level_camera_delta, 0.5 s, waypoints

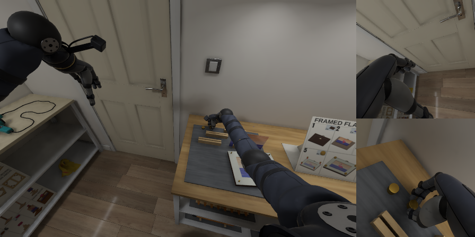R 232 662 656, 0 100 0, -15 0 99, 13, tips 15 32 124, 24 61 126, 6 60 125, -9 40 61, -21 39 55. L -295 245 412, 0 100 0, 29 0 -96, 96, tips 15 12 123, 21 -106 124, 4 -106 125, -13 -107 122, -28 -104 102. Base. Camera 686, 0 66 75, 100 0 0

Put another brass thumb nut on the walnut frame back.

R503474487500491500487t501515495i499490497m500492497r499501496l500501497 L500500500 B500500500
